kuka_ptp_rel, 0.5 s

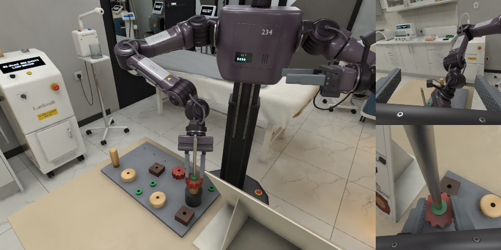R joints 71 54 -96 118 -36 -48 -63, 523 -130 938, 66 13 -74, 20 -98 0, 35. L joints 43 63 -29 114 -42 48 -124, 449 84 1259, -4 -100 -7, -98 6 -21, 110. Torso joints 785. Base. Camera 1015 -24 1448, -81 -21 -54, -26 97 1

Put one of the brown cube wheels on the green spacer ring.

R: PTP_REL {A1 0.57, A2 8.78, A3 -1.99, A4 7.25, A5 5.92, A6 3.68, A7 -8.68}
R: GRIP(53.1)
L: PTP_REL {A1 -0.06, A2 0.03, A3 0.07, A4 0.13, A5 0.05, A6 -0.06, A7 0.07}
